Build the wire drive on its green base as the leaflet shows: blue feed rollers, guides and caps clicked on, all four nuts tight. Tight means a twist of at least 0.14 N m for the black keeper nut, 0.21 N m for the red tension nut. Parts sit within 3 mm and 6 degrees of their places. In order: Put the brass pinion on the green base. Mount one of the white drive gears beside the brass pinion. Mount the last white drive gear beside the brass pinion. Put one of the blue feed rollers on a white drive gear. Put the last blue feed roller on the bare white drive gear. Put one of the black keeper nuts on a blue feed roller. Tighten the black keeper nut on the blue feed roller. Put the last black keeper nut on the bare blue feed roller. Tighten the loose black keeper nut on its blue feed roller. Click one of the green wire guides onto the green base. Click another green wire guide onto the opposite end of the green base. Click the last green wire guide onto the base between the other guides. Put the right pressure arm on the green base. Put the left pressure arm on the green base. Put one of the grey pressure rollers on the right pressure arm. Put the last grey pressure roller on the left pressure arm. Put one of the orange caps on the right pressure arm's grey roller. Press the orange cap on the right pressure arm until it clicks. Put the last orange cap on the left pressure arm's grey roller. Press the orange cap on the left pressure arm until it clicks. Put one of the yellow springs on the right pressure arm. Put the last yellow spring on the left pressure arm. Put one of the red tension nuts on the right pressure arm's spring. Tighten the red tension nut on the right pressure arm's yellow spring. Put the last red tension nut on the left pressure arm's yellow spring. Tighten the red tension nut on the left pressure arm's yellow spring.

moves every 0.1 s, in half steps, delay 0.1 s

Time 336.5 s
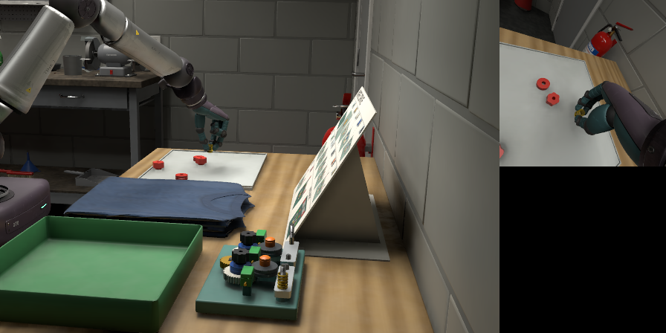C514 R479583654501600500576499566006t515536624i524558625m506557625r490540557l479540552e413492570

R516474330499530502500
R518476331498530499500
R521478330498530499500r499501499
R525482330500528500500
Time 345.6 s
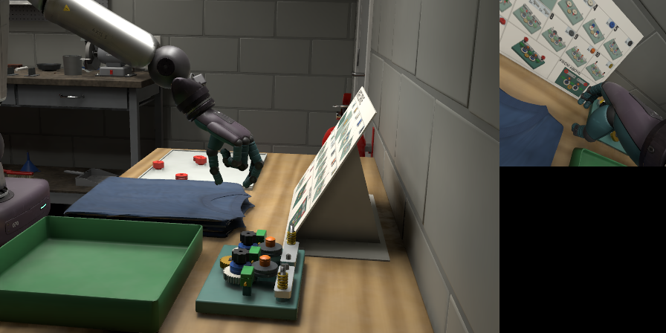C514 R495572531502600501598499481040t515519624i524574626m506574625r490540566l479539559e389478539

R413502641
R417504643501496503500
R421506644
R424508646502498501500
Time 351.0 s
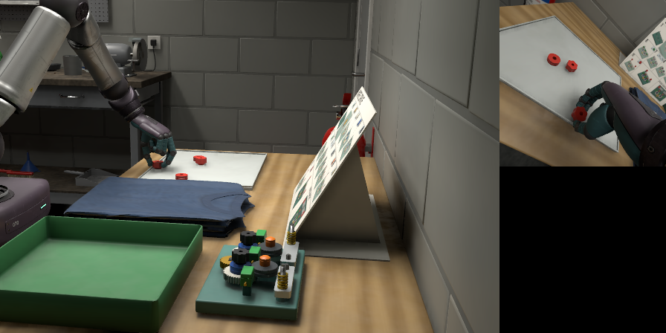C514 R443595657500600500599500490023t515526624i524565626m506564625r490540562l479540556e405494584

R515468452r500500497l500500498
R523470423500494500500
R533470401500492500500t502513497r500501497l500501498
R540472376500490500500
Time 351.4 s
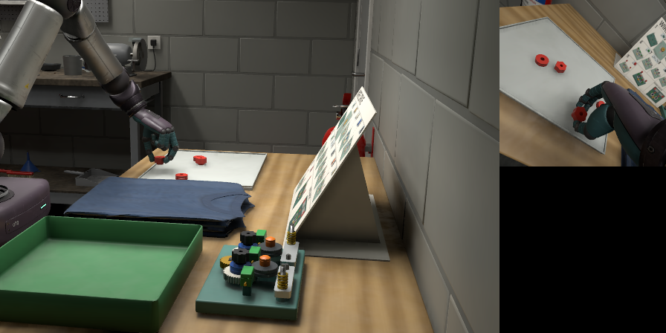C514 R446590649500600500600500492023t515526624i524565626m506564625r490540560l479540554e403489578

R547472359500488500500
R550472347500488500500r500501498l500501498
R549474345498488499500
R550476343498488499500
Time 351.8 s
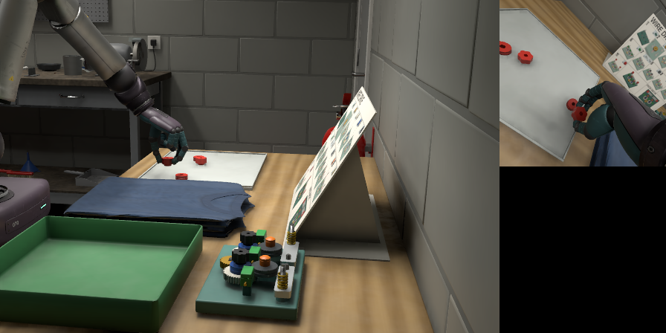C514 R455586625500600501600500499023t515526624i524565626m506564625r490542557l478541552e396481562

R550478343500488500500r500501499
R551480341500488500500
R550480343500488500500
R552480344500488500500
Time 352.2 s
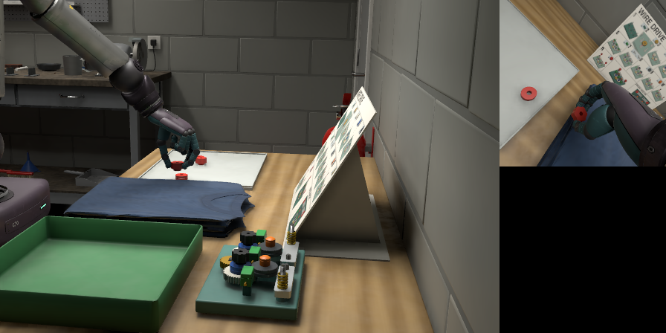C514 R464583599499600500600501506023t515526624i524565626m506564625r490543556l478542551e384477550

R552480344501486498500
R552482344499486497500
R551484345499486497500
R551484345498488499500e514506445
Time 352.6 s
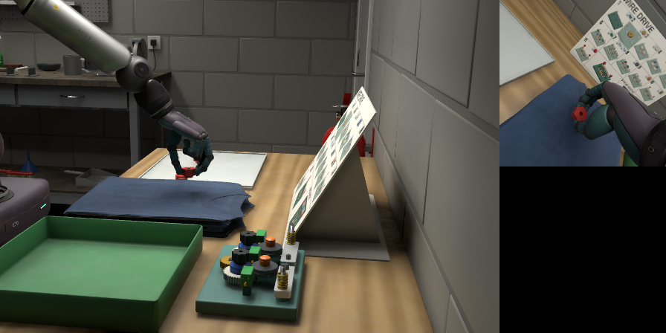C514 R473580573499600501599501514023t515526624i524565626m506564625r490543556l478542551e378476544

R552484344498488499500
R552484339500488500500
R553484337501486498500
R552486339501486498500
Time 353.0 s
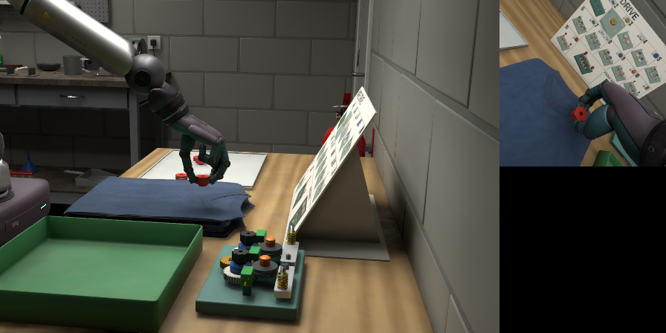C514 R482577548499600500598501520023t515526624i524565626m506564625r490543556l478542551e382477534

R551488341501486498500
R551488341498486499500
R551490341498486499500
R550490343498488499500
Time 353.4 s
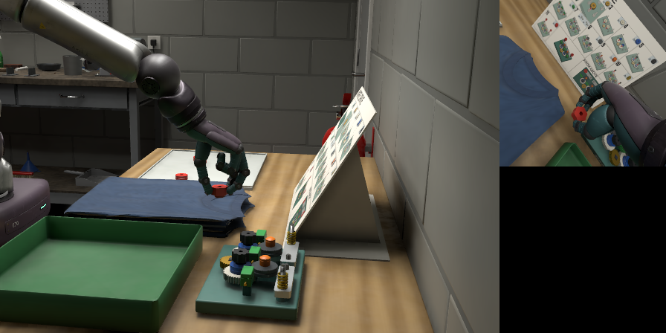C514 R492575521500600500596500529023t515526624i524565626m506564625r490543556l478542551e387483516

R550492343500488500500
R550492343500488500500
R551494341500488500500
R550496343498488499500
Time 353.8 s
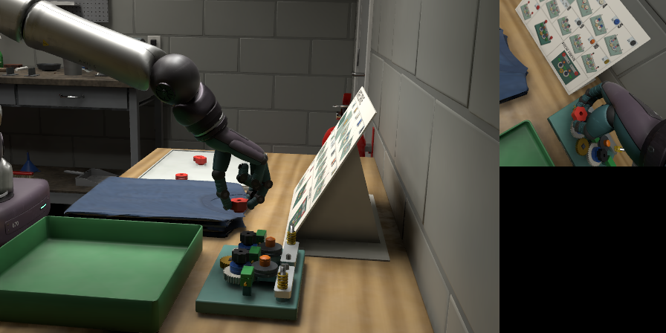C514 R501574494500600500593500536023t515526624i524565626m506564625r490543556l478542551e393493500

R549498345498488499500
R547500355498488499500
R543504368500490500500
R536506389500490500500
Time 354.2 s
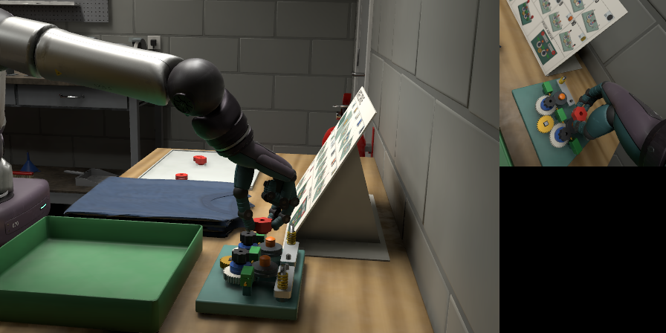C514 R510574468500600500591500542023t515526624i524565626m506564625r490543556l478542551e404509488

R529508410
R520512436498496499500
R511514461498498499500
R504514480
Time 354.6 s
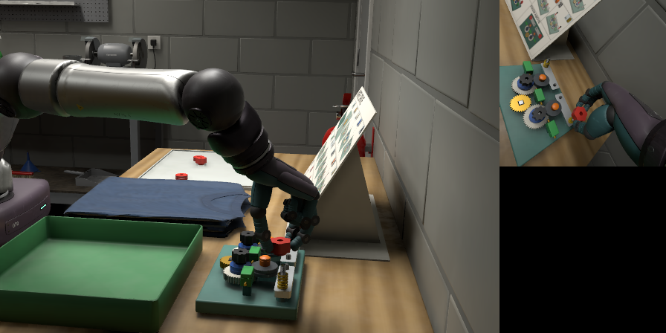C514 R515576453500600501589500546023t515526624i524565626m506564625r490543556l478542551e417525484

R501510492
hold
hold
hold
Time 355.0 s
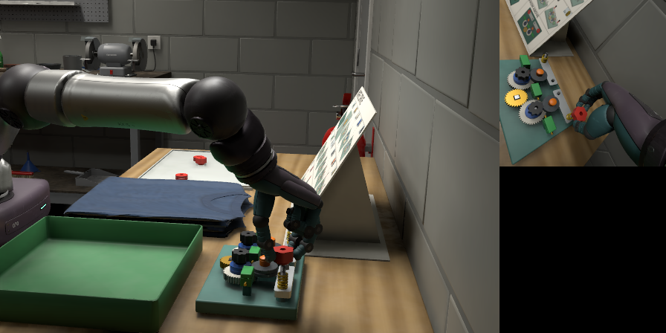C514 R516578452500600500589500546023t515526624i524565626m506564625r490543556l478542551e419530484

hold
hold
R498498504
R498498505i498491497m500496499
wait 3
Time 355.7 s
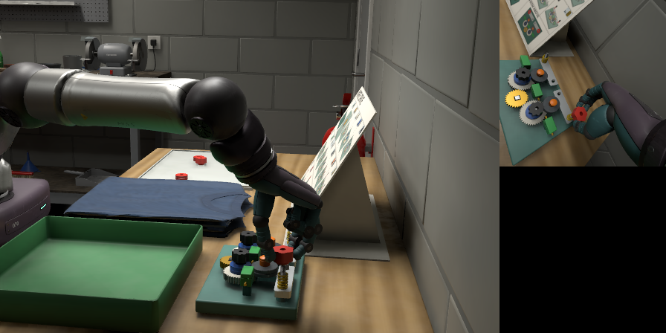C514 R516578452500600500589500546023t515526624i524564626m506564625r490543556l478542551e419529484

R498498504
R500500504
R500502504
R499504502
R499508502
R497508501
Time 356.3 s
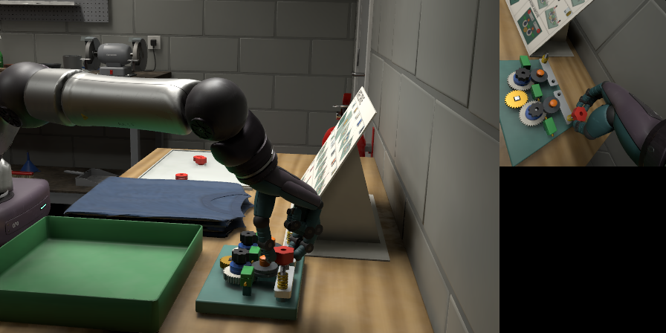C514 R516578452500600500589500546023t515526624i524564626m506564625r490543556l478542551e419529484

hold
hold
hold
hold
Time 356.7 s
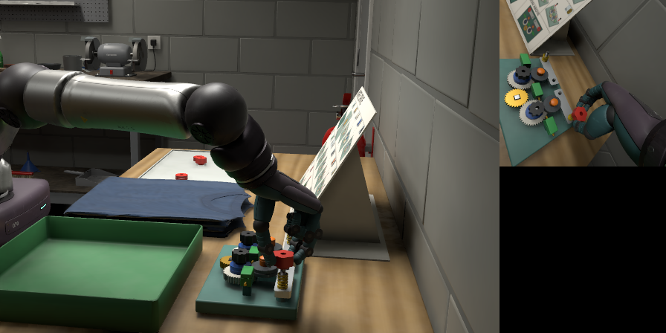C514 R516580452500600500589500546023t515526624i524564626m506564625r490543556l478542551e419529484

R498502504
R499506502
R499510502
R497510501
hold
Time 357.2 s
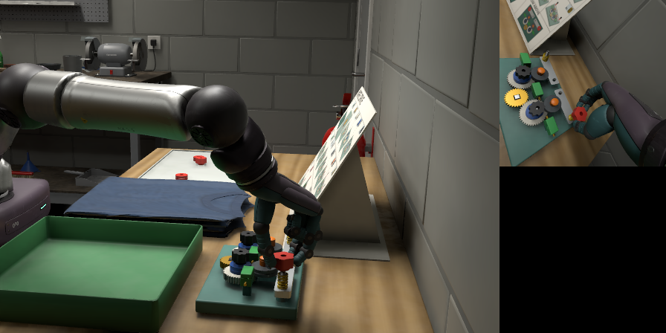C514 R516581452500600500589500546023t515526624i524564626m506564625r490543556l478542551e419529483

hold
hold
R499502502500524500500
R499502502500554500500
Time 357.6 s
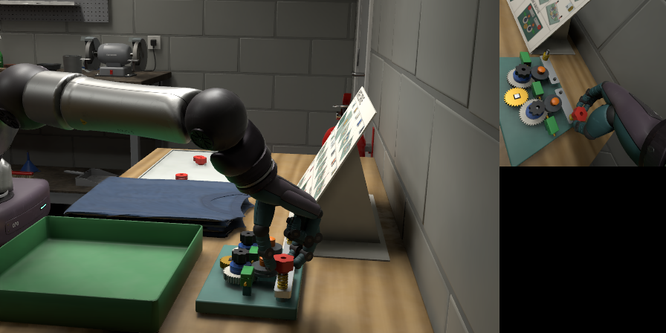C514 R516581452500600500589500546023t515526624i524564626m506564625r490543556l478542551e418529483

R497500501500590500500
R497502501500612500500
R497502503498624499500i499493498
R497504503498624499500
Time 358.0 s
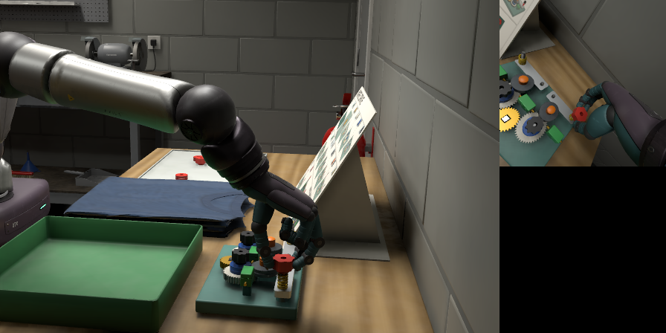C514 R516581452499600501600501506023t514526624i524564625m506564625r490543556l478542551e412516487

R497502503498624499500
R497502501498624499500t505514497
R496502500498626499500e588500631
R497500501498630499500
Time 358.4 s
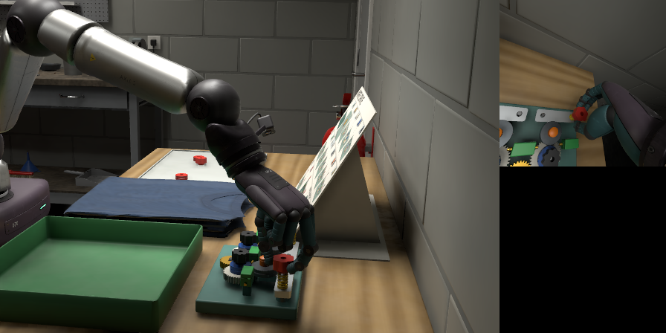C514 R516582452499600501579501439023t514526624i524564625m506565625r490543556l478542551e419503509

R497500501497634501500
R499500502497636501500
R499500502495624502500
R499500502497606503500
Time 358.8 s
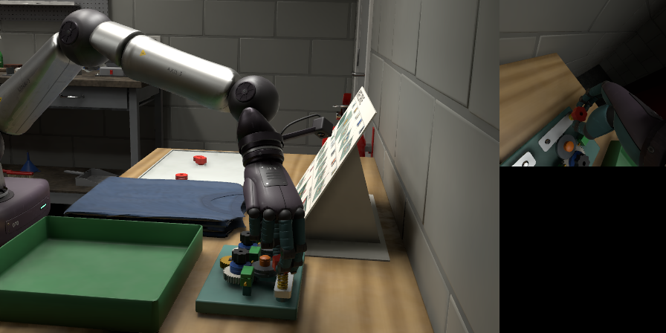C514 R515581452501600502515502401024t516526624i524565625m506564625r490543556l478542551e435511524

R498502504497576501500
hold
R497502503500518500500
hold
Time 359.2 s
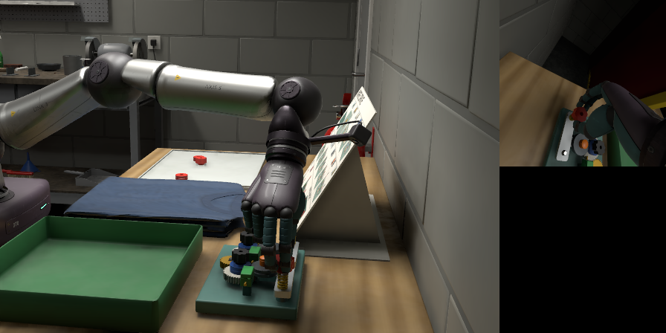C514 R515581452501600499465500406023t515526624i524564625m506564625r490543556l478542551e444528522

R499500502
hold
hold
hold
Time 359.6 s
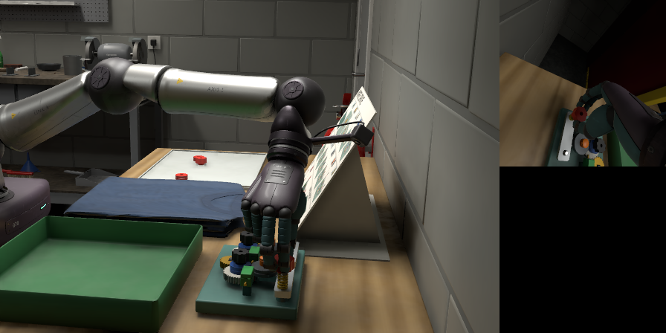C514 R515581452500600500463500407023t515526624i524565625m506564625r490543556l478542551e444529521

R499498502500496500500t502510498i500494499m500497499
R500496504500490500500t500503500i500498500m500499500
R500496504500470500500t500499500i500501500m500501500
R500496504500446500500t500496500i499503500m500503500
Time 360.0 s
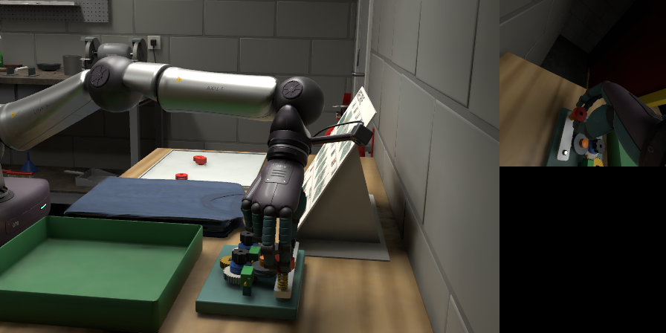C514 R515581452500600500466500406025t515526625i524566626m506565626r490543556l478542551e444528522

R499498502500414500500t500494500i499506500m500506500
R497498503500388500500t500494499i500508499m500508499r500498503l501498503
R495498502500372500500t500497500i500506499m500508499r500498506l501498505
R495498502501368498500i500502500m500503500r500499505l500499504
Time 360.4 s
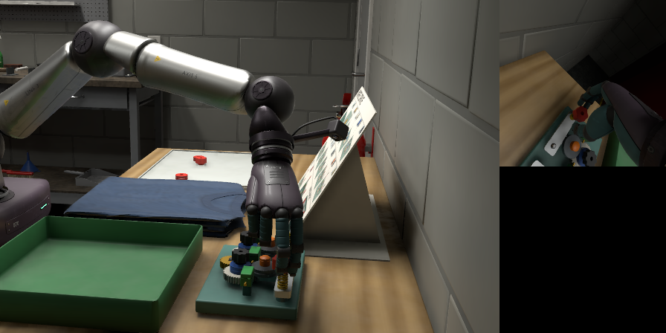C514 R516582452499600501516501401038t515520624i524573626m506572625r490541558l479540552e437513526

R496498500499370497500r500500503l500499502e399446398
R498496499499372497500t500501500i500499500r500500502l500500502
R498494499499374497500m500499500
R499490497500376496500r500500502
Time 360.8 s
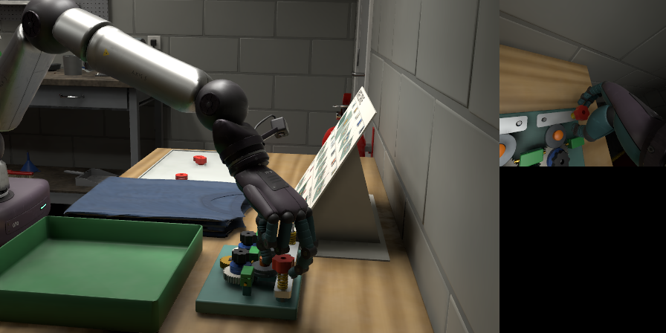C514 R515582453498600501579502439039t515520624i523573626m506574625r490541562l478539556e421503512

R497490497501384494500r500500502l500500502
R496490494502394495500
R495492496502420496500r500500502l500500502
R495494496502452496500
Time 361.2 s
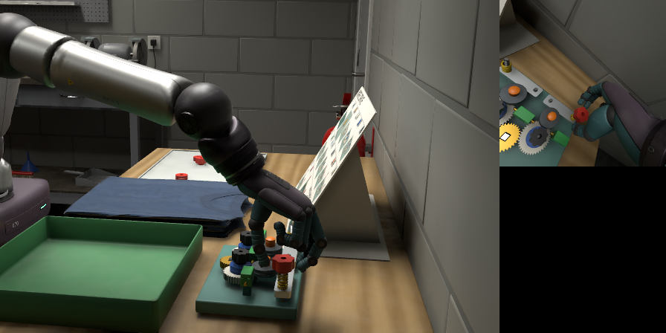C514 R516581453499600500600501500038t515520624i524573625m506574625r490541564l478539558e411511491

hold
hold
hold
R497500501
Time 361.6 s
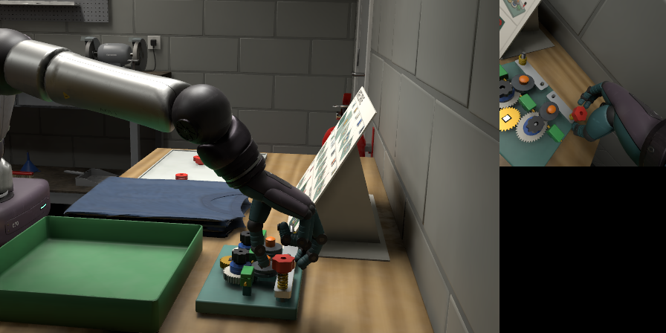C514 R515581452500600500599500514038t515520624i524573625m506574625r490541565l478539559e411517485

hold
Rt500501500i500499500m500499500
Rt500505500i500495500m500495500
R499500502499502502500
Rt500505500i500495500m500495500
R498498504499504502500t500504500i500495500m500495500
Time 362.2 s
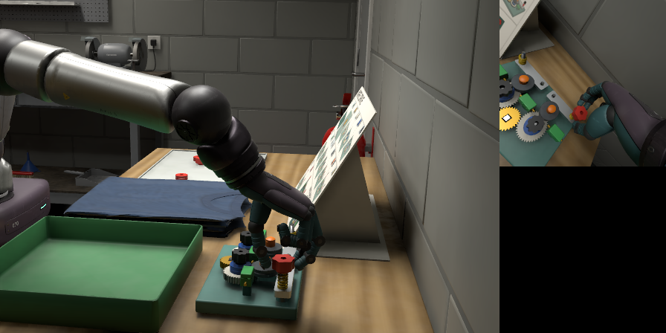C514 R515581452500600500599500514030t515524624i524569625m506569625r490541565l478539559e411517485

R498498504500506500500t500504500i501500500m500495500
R497498503500510500500t500504500i500501500m500498500
R497498501500522500500t500503499i499497499m500498499
R497498501500542500500t501507498i499494499m500496498r500500499l501500499
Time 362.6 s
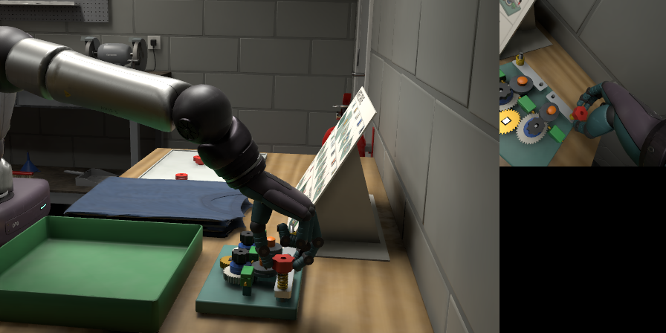C514 R515581452500600500600500509026t515527625i524569625m506567626r490541565l478539559e411516486

R498500504500568500500t501508498m500494498r500500497l501500497
R498500504498596499500t502508498m500495498
R498500504498614499500t502509498m500495498r500500497
R498498504498622499500t503510498i499495499m500494498r500500497l500500498
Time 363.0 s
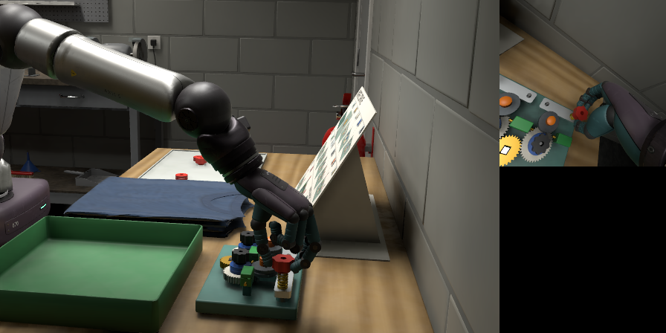C514 R515582452499600501595501469024t514528624i524567625m506566625r491541563l479540557e412508495

R498498504498624499500t503512497i499494499m500493498l500500498
R499496502497628501500r499500497l501501498
R499496502497630501500i499493498r499500497l501501498e598554599
R499496502497634501500l500501498
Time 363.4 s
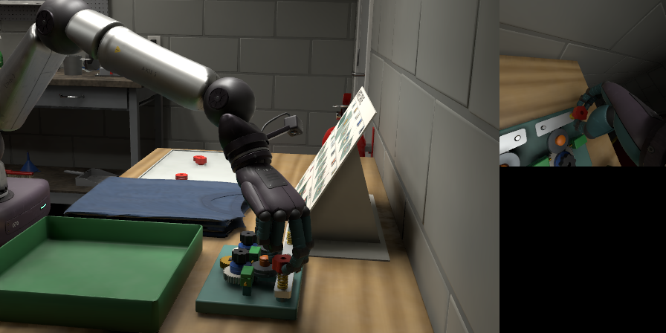C514 R515582452500600502550502414023t515528624i524567626m507566625r490541560l479540554e425503518

R499496502497628501500r500501498l500500498
R501496503497616501500
R501496503497592501500r500501498l500501498
R498498504499558502500
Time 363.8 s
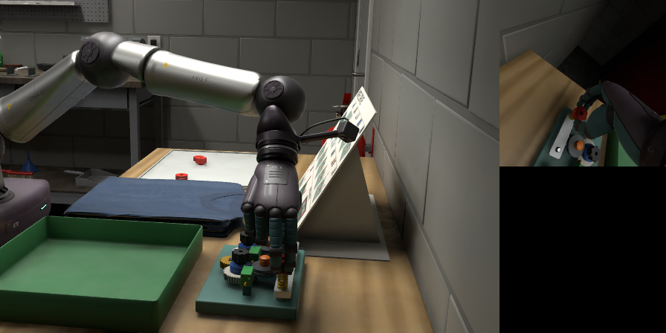C514 R516581452501600501481501402024t514527624i524566625m507566625r490541557l479540552e440518525

hold
Rt504513497r500502499
Rt504512497i499495499m499494498
Rt503509498i499496499m499496498
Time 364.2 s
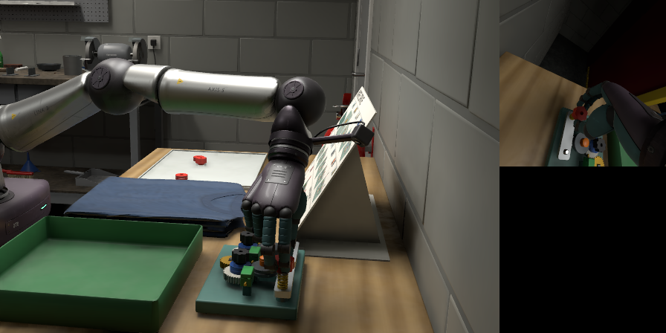C514 R516581452500600500463500407023t515528624i524566625m507566625r490542556l478542551e444529521

Rt502507498
R499498502500498500500t501503499i500498499m500498499
R499498502500494500500t500499500i501500500m501500500
R499496502500480500500t500497500i500502500m501502500
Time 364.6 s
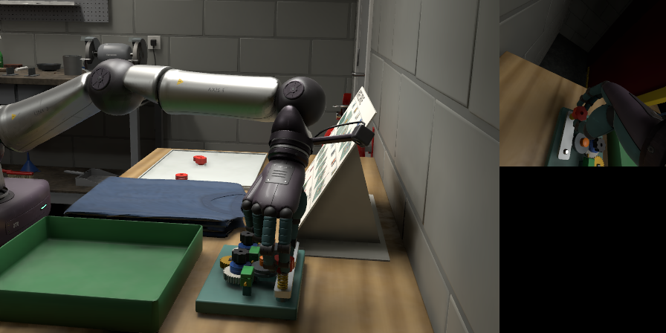C514 R516582452500600500464500407025t515527624i524567625m506566625r490543556l478542551e444529521

R497496501500460500500t500496500i500504500m501505500
R497496501500432500500t500494500i499507500m500507500r500498503l500499501
R496498500500406500500i500504500m500507500r500499503l501498505
R495500502500390500500m500503500r500498506l500499504
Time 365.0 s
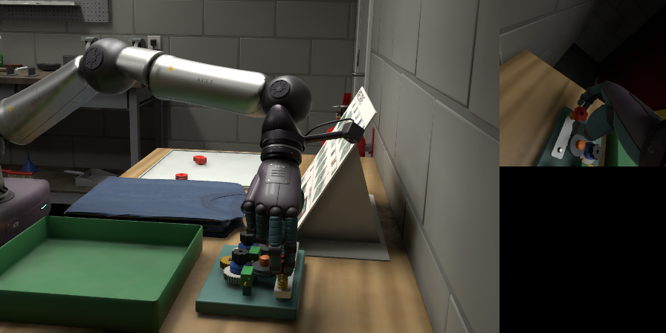C514 R516581452500600501489501401035t515522624i524573625m507572625r490542557l478541551e441521525

R495500502499382497500r500499503l501498504
R497500503499380497500m500499500r500497504l500499504
R496498500499380497500r500498503l501499504
R496498498499380497500r500499503l500501503e406482373
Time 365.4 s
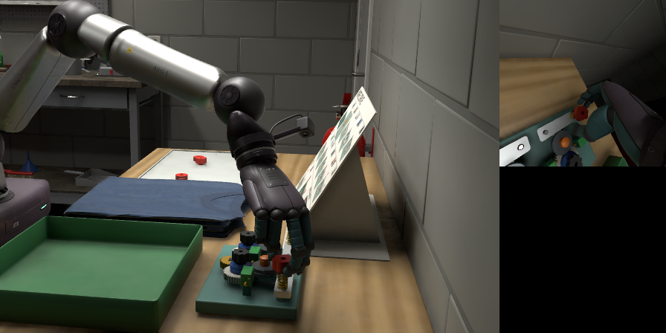C514 R515582453499600501554501416038t515520624i524573625m507574625r490540562l478539557e428505522

R497496497501378498500l500500502
R497494497501378498500r500501501l500500501
R498492495502380496500r500501501
R498492495502388496500r500501501
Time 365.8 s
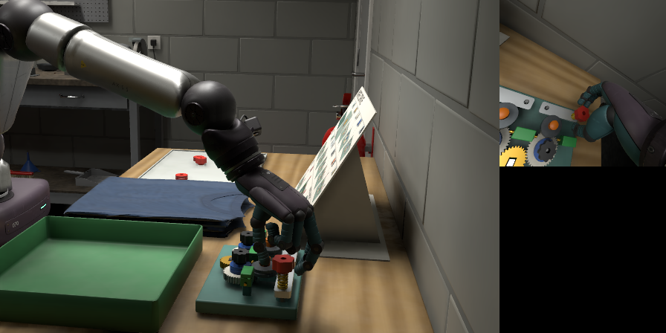C514 R515582453498600500596502471038t515520624i524573625m507574625r490540565l478539559e414505500

R496494494502400495500r500500501
R494496495502428496500
hold
hold
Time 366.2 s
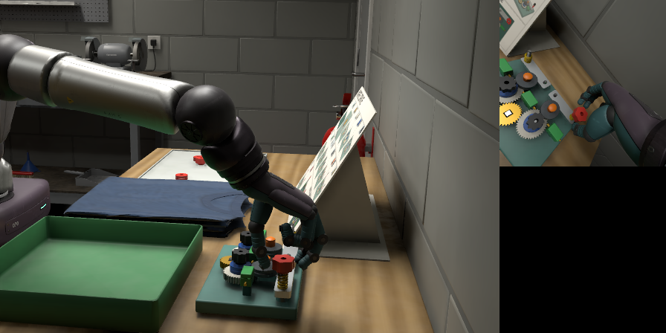C514 R515581452500600499597500524038t515520624i524573625m507574625r490540566l478539560e412519485

hold
hold
R499500502t500502500i500498500m500497500
R499498502500502500500t500504500i500495500m500495500
R499498502500504500500t500504500m500495500
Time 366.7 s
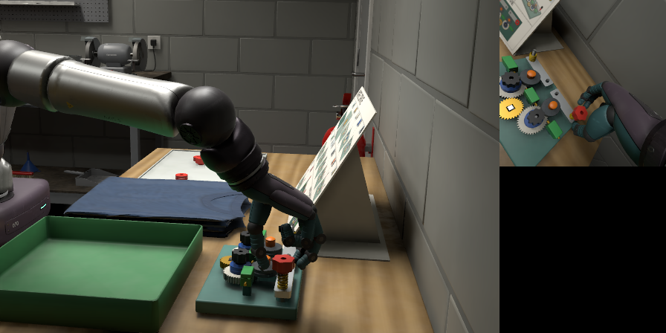C514 R515581452500600500596500527036t515521624i524572625m506572625r490540566l478539560e412521484

R499498502500504500500t500504500i500495500m500495500
R499498502500508500500t500503500i500495500m500495500
R499498502500512500500t500503500i500495500m500495500
R497498503500528500500t500503500i500495500m500500499
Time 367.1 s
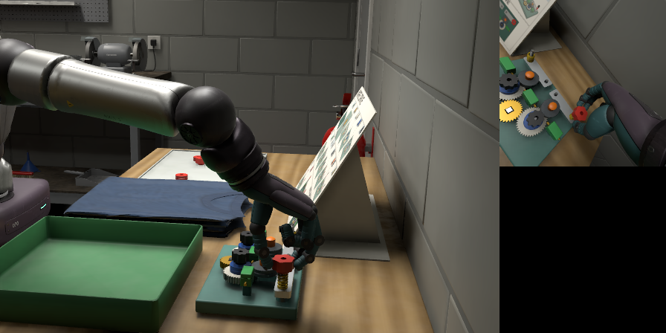C514 R516581452500600500597500524027t515525624i524566626m507567626r490540566l478539560e412520484

R497498503500546500500t500501500i499499500m500498499
R497500503500574500500t501506499i499497499m500496498r500501499l500500499
R498500504500596500500t501510497i499495498m499492498r500500497l501500497
R497500501500612500500t501512497i499494498
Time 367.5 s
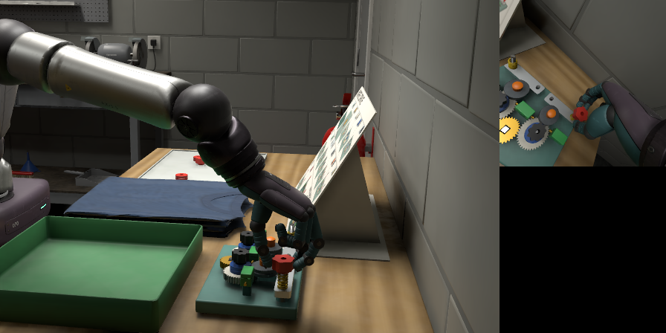C514 R516582453499600501600501494025t515526624i524565626m507567625r490540565l478539559e411513488

R497500501498618499500r500500497l501501497
R497498501498620499500r500500497l501501497
R497496501497620501500t502510498
R497496501497620501500r500500497l500500498
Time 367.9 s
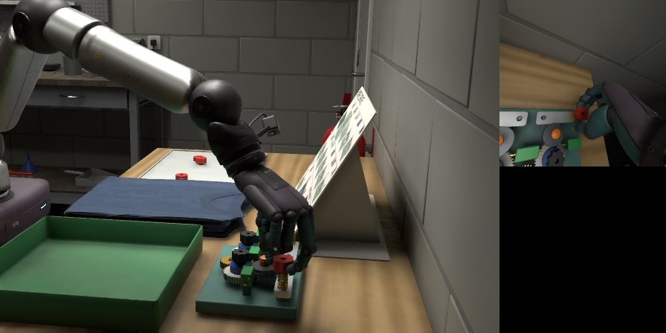C514 R516582453500600501574501433023t515528624i524565625m506567625r491540561l479540555e419503508

R497496501497620501500m500492497r499500497l500500498
R497496501497620501500
R499496502497618501500r500501498l500501498
R499496502497608501500
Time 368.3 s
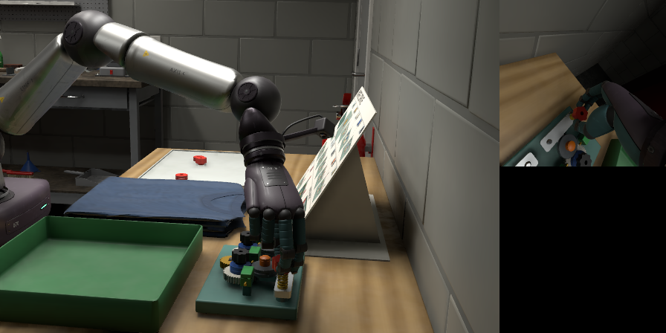C514 R516582452501600501514501401023t516527624i524565625m506566625r490540558l479540553e433509525

R498496504497592501500t500511497m500494498
R498498504499560502500r499501499l500501499
hold
hold
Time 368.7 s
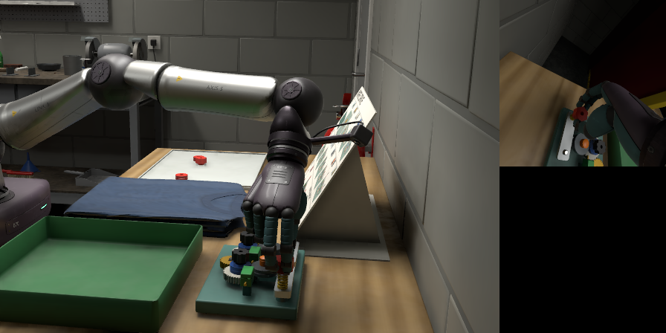C514 R516582452500600500465500406023t515528624i524565625m506566625r490541557l478541551e444527523

Rt501510497r500502499
hold
hold
R497496503500498500500t500505499i499497499m500496499r499500500
R497496503501492498500t500500501i500500501m500499500r500499500
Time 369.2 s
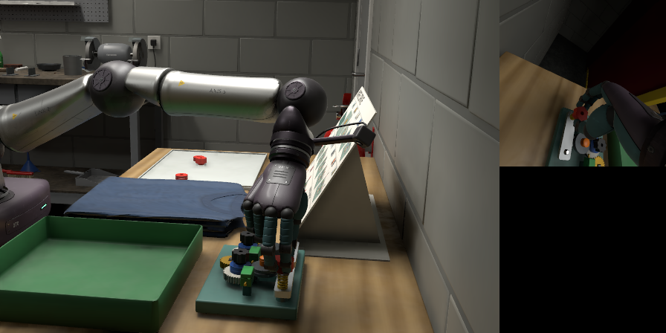C514 R516582452500600500463500407023t515528624i524565625m506566626r490543556l478542551e445530522

R497496503501472498500t500498500i500502500m500502500
R497498503500450500500t500496500i500504500m500504500e468422527
R497498503500420500500t500493499i500507499m500507499r500499502l500499501
R497500503500398500500t500494500r500498506l501497503
